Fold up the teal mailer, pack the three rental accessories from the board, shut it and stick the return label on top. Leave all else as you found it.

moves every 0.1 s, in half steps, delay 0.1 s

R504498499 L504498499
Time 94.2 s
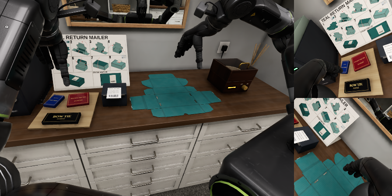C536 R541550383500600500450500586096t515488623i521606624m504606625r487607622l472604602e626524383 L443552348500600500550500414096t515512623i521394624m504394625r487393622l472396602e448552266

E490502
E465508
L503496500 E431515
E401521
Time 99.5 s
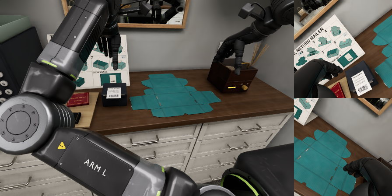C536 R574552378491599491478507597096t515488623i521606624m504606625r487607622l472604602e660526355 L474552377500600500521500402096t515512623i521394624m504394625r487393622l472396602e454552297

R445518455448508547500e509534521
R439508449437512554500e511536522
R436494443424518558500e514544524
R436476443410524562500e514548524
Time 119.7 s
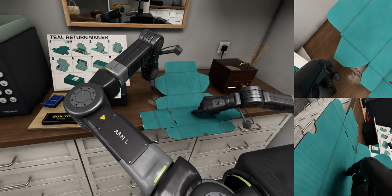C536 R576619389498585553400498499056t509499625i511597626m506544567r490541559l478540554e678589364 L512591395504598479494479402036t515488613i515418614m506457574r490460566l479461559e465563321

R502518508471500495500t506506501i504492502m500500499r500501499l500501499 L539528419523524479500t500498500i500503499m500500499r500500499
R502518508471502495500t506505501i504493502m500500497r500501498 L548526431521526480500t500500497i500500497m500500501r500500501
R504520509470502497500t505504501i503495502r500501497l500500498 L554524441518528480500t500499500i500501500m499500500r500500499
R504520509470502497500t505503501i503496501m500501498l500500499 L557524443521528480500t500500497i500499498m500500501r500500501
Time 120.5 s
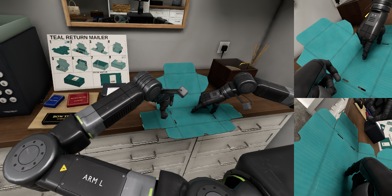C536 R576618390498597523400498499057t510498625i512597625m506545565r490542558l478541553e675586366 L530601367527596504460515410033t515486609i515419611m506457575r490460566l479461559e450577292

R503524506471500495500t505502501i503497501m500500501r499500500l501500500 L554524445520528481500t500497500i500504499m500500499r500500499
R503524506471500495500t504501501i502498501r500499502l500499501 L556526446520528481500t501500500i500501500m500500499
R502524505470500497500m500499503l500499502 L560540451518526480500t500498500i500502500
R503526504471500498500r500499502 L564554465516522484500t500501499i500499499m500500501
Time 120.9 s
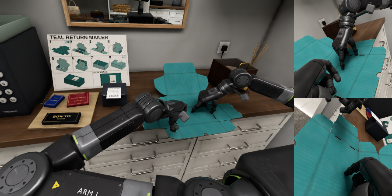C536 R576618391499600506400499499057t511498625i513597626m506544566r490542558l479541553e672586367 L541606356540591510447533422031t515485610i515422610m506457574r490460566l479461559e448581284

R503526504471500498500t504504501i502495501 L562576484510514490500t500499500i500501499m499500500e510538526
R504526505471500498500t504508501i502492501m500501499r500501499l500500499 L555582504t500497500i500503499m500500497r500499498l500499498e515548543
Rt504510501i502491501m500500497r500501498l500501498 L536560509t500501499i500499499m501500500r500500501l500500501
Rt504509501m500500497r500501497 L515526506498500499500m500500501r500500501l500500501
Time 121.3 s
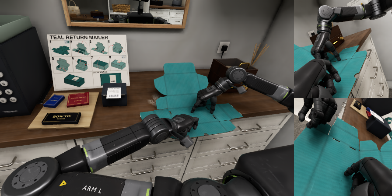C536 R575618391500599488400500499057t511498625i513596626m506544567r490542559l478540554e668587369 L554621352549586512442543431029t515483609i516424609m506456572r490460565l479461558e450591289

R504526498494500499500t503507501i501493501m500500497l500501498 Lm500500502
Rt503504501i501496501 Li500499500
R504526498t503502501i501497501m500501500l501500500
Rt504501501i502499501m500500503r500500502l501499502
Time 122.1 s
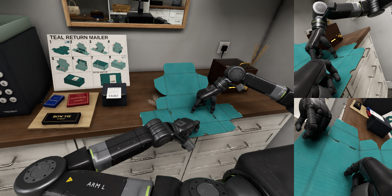C536 R575618391500599487400500499057t512498624i514596626m506544568r490541560l479540555e668587369 L555622352549586512442542431032t515486608i516421609m506457574r490460566l479461560e450591289

Rt503502501i501498500m500500499r500500499l501500499
Rt503503501
Rt504505501i502495501l500500499
Rt504503501i502497501m500501499r500501499 L502500505
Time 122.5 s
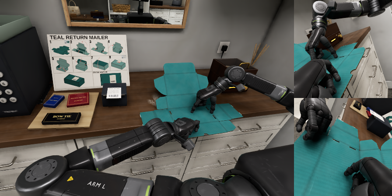C536 R575618391500599487400500499057t511498625i514596626m506544568r490541560l479540554e668587369 L555623353549586512442542431032t515486608i516421609m506457574r490460566l479461560e450592289

Rt503502501i501498501 L505504524500498500500
Rt503501500m500500501 L508504539501496503500
Rt503502500r500499501l500500501 L504486537499492502500
Rt504506501i502494501m500499500 L500462525498490503500t500501501i500499501
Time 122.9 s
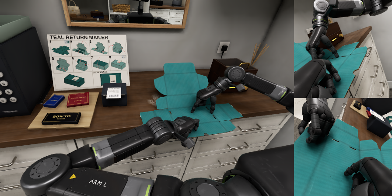C536 R575618391500599487400500499057t511498625i514596626m506544567r490542559l479540554e668587369 L555623356548587512442542430032t515486608i516421609m506457574r490460566l479461560e451593292

Rm500500498r500500499l500501499 L495448520496484503500
Rt503504501i502496501 L495448525495480504500t498501502i499499502
R505526496t503502501i502498501 L491456532493474505500
Rt503501501i502499501m500500501r500500501l501499501 L489460535491470508500t498500502i500498503
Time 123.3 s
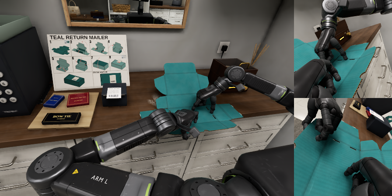C536 R575618392500599486400500500057t512498625i513597626m506544566r490542559l478541553e668587369 L555616360546588515449539423036t516489610i515420610m506457574r490460566l479461560e452592296

Rt503500500m500500502 L489468535488468509500
Rt503503501i502496501 L489472535485466510500t498498502i500498503
Rt503509501i502490501 L488478537483466509500t498497502
Rt502517502i502483502m500500498r499500499l500501499 L487482536483466509500t497497503i500498503
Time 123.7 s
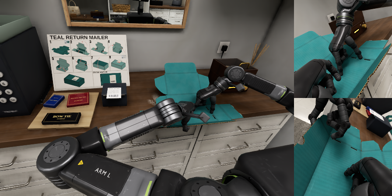C536 R575618392500599486400500500057t513498625i513597626m506544568r490542560l479540554e668587369 L552610366538591516464531412040t516492613i515417613m506457574r490460566l479461560e455590304

Rm500500497r499501498l500501498 L486486538482466508500i500499502
Rt503513501i502486502r500501497 L485488540482466508500t498497504i500498503
Rt502509501i502490502m500501497l500501498 L484494541480466507500t499495503i500499502e526474547
Rt502508501i502491502r500501498 L482498545478468506500t499494503i500498503
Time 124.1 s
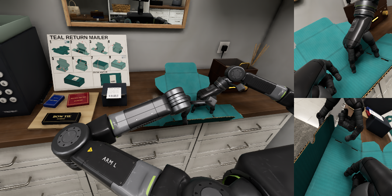C536 R576618392500599486400500500055t513500625i513596626m506544565r490542558l478541553e668587369 L549608373530595513484518403044t514495616i515415617m506457574r490460566l479461560e460587313

Rt502506501i502493502 L481504546477468503500t499491501
Rt502505501i502494501l500500499 L481508542478472502500t499490500i500500501
Rt502507501i502493501 L494506515489492499500t499490499
Rt503512501i502488501 L507498488499512497500t499493502i500498504
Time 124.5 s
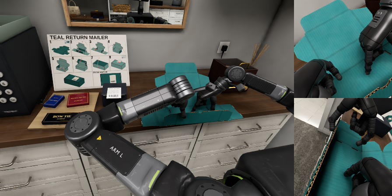C536 R576618392500599486400500500055t513500625i514595627m506545563r490543556l478542551e668587369 L546608380526596504504503400044t514493619i515413619m506457574r490460566l479461560e464583321

Rt502517501i501484501 L515498478491518495500t501496503
Rt502519501i501484501 L512502486476514493500t501498503i500498504
Rt502519501 L514508496464510491500t499498504i500497503
L514508499461508492500t501499503i500498502
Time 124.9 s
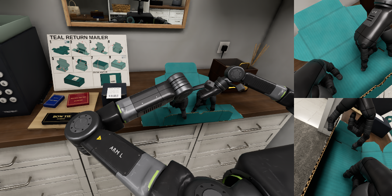C536 R575618392499599486400499500054t513498625i514591627m506545563r490543556l478542551e668587369 L547608377529596494497495400042t514491621i515411624m506457574r490460566l479461560e464583321

L517510498460508494500t498502502i500496501
L520512497462510494500t501501501i500499500
Rt502518501i501488500 L523516497463514493500t503507501i500495500
L524518495464514494500t504507500
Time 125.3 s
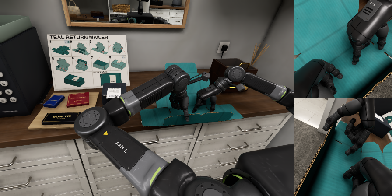C536 R575618392499599486400499500053t513499625i514590628m506545563r490543556l478542551e668587369 L550610375532589468490470405048t512494624i515407626m506457574r490460566l479461560e469583326

L517518498477510496500t504506500
Rt502517501i501489500 L509516500489504499500t503503500
L503520499
R506520494t503519501i502487500 L502526497i501497499
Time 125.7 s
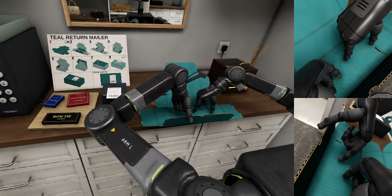C536 R575618392499599486400499499053t513499625i514590628m506545563r490543556l478542551e668587369 L553612375532582453483456412059t517504624i514405626m506457574r490460566l479461560e473585330

R515488497497506498500t503520501i502485500 L503526495t500498500i501496499
R526452499497512498500t503524501i502481500 Lt499497500i501494499
R537432500498522499500t504526500i502481499 Lt498495501
R543432501500532500500t501516498i501490496e543458485 Lt497494501i500491499
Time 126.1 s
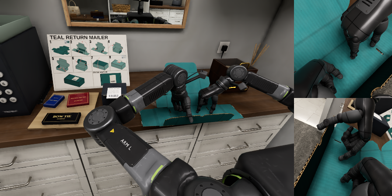C536 R578615391499599485400500503029t515515626i516573629m506545563r490543556l478542551e670586368 L553613375533583455483458411060t518507623i515408626m506457574r490460566l479461560e473586329

R547450501501538498500t501507498i501499497 Lt497494501i500490498e500504500
R540464502500532500500t499473499i498534497m500499511r500497510l501497509 Lt496493501i500489498
R522480501500518500500t499473500i498528500m500499508r500498507l501498506 Lt497493501i501488497
Rt499476500i498523499m500500506r500499505 Lt497493501
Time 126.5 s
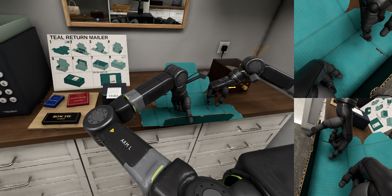C536 R586604392496599486403500525020t516523625i516572627m506544566r490542558l478540553e679579364 L553613375533583455483458411059t517506624i515407626m506457574r490460566l479461560e472585329

R499500502t500491499i500506499m500500503r500500502l500500502 Li501488497
R499500502500500500500m500500503r500500502 L499500502500500500500t497493501i501487497
Rr500500502 Lt496493502
Rl500500501 Li501488497
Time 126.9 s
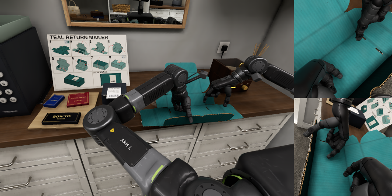C536 R587604392496599486404500528053t515500624i515594626m506544573r490541565l478539558e680579364 L553612375533583455484458411059t516504624i515404626m506457574r490460566l479461560e472585329

Li500496499
Lt500497500i500499500
Lt501500500i500502501
R505496498500504500500t500504500i500496500 L500506496497500501500t502498500i499512503m500500499r500500499l500500499
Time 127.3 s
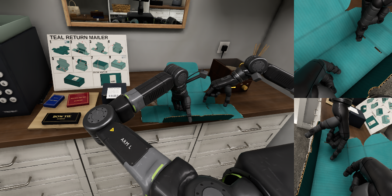C536 R587604392496599486404500528054t515500624i515594626m506544574r490541566l478539559e680579364 L553612375533583455484459410060t513500625i516394623m506457574r490460566l479461560e472585329

R516490500500512500500t500506497 L501514494495502502500t501494501i499518504m500500497r500500497l500500497
R525482500500520500500t500505500i500498500l501500500 L501520489492502502500t501489501i499521503l501500497
R530480501500524500500t500498501i500502500 L501526487490502501500t501491501i499515502m500500497r500500497
R533480503498526499500t500498502i500501500 L499528486490502501500t501493501i499508501m500500497r500500497l501499498
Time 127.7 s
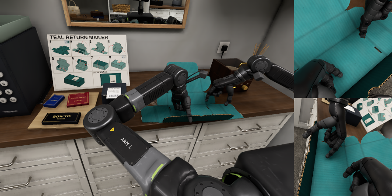C536 R589602392495599487406500534047t515505623i515590626m506544574r490541566l478539559e683578362 L554613375533583455483458411053t514499625i516406627m506456572r490460564l479461557e472585329

R537484507497530501500 L499524490492502502500t500497501i499499500m500500497l501499498
R542488515496536503500t500502499i500498499 Lt500499500i499495499m500500497r500500497l500500498
R545496518495538504500t500506500i500494500m500500499 Lt499500500i498493499m500500497l500500498
R543502522495538504500t500499500i500499500m500499500 Lt499500500i498492499r500499499
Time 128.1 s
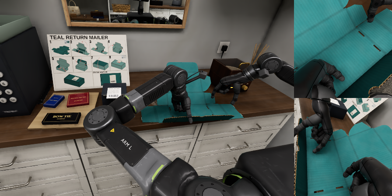C536 R596599393491599486415500553049t515503625i515591625m506544574r490541566l479539559e689576358 L554613375533582453482457412051t516501625i517414627m506456568r490460561l479460555e473585329

R542508524495538504500t500500498i500498496m500499500 Li498491499m500500501l500500501
R541512525495538504500t500503494i500497494m500500501 Lt499500500i498490499m500500503r500499502l500500502
R539516529495538504500t500508500i500493501m500500499r500500499l500500499
R531528534495538504500t500499500i500501499m500501500r500499500l500500501 Lm500500503r500500503l500500502
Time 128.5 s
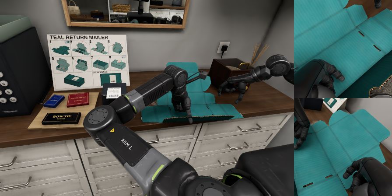C536 R606601399484598486434499575041t515508621i515585621m506543574r490541566l479539559e696577351 L554613375533582454482457411053t515503625i517414627m506456569r490459561l479460555e472585329

R517544544495536504500t500500496i500500495 Lt500501500i498489498
R500564553496534503500t500503495i500500499l500500501e491514508 Lt500499500i498490498m500500502l501501502
R484578560500532500500t500512497i500491501m500500498r500501498l500500498 Li498491499
R480568551501524498500t500500496i500500496m500499500r500500501l500500499 Lt500497500i498492499
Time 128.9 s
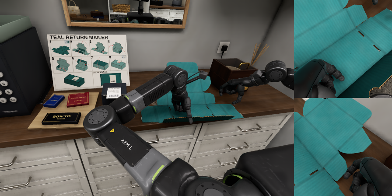C536 R609608406479597487451500587039t515510619i515584619m506544574r490540566l479539560e696579351 L554613375533582454482457411054t515504625i517414627m506457571r490459563l479460557e472585329

R486540529t500503499i501495497m500500499r500500499
R494512510502504501500t501509499i502490497m500500497r500500498l500501498 Lt500498500
Rt500497500i500503500m500500501r500500501l500500501 Lm500500501r500500501
Rt500501499i500499499m500499500r500501500l501500500 Li498490499
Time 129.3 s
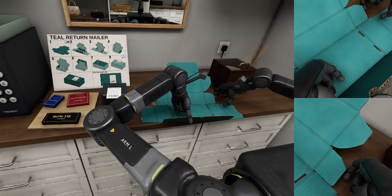C536 R606618413478597490461501592029t515517617i516577618m506544572r490540564l478539558e693582354 L554613375533582454482457411052t515503624i517415627m506456572r490459563l479461558e472585329

Rt500505497i500495497m500500498r500501498l501500498 Lt499499500
Rt501511497i501489497m500500497r500500497 Ll500500501
Rt501506499i501494499m500500497r500500497
R497498501t500492497i499507496m500500504r500500502l500500502 Lm500500501
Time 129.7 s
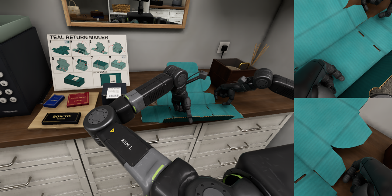C536 R606618413477597491461500592017t516524615i517570615m506543570r490541562l479540556e693582354 L554613375533582454482457411052t515503624i517414627m506456572r490459564l479461558e472585329

Rt499490495i499511495r500500502l500499502
Rt497488500i498513501l500499502 Lr500501501
Rt498492503i499508504r500500502l500500502
Rt499496503
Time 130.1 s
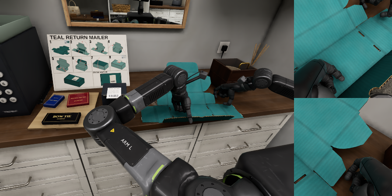C536 R606618413477597491461500592032t515515612i516580612m506543574r490540564l479539558e693582354 L554613375533582454482457411052t515503624i517414627m506457573r491459565l479461559e472585329

R500494496t500498502i500501502
R501468473499490497500t501499502i500501503
R501438445496478495500t501498502i500502502
R494426433497468494500t501497504i500503504
